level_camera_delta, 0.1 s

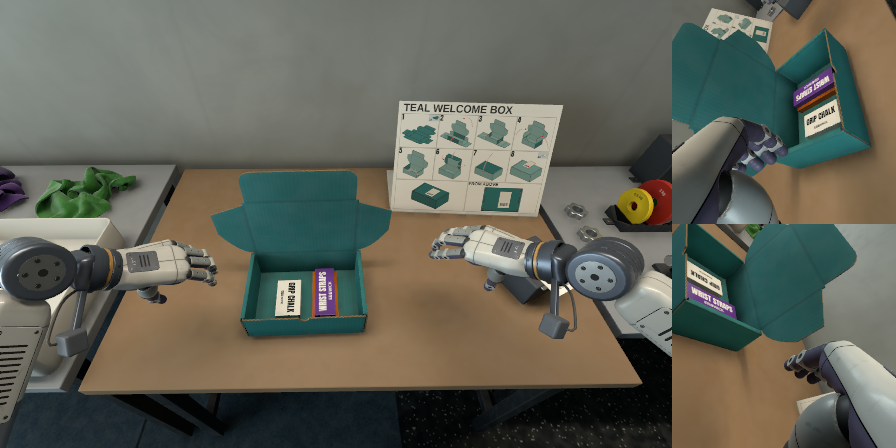R 242 512 345, -10 94 33, -83 -27 49, 96, tips 15 -12 123, 21 106 124, 4 107 125, -13 107 121, -28 104 102. L -271 507 299, -2 97 25, -91 9 -41, 74, tips 15 -2 125, 21 -92 126, 4 -92 125, -12 -92 121, -27 -92 108. Base. Head 6 48. Camera 671, 0 74 67, 100 0 0

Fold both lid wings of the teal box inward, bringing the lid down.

R493498523515490494500t500500500i501500500m500500500r500500500l500500501 L449491502516509504512t500507500i500494500m500494500r500493500l499493497 B500500500
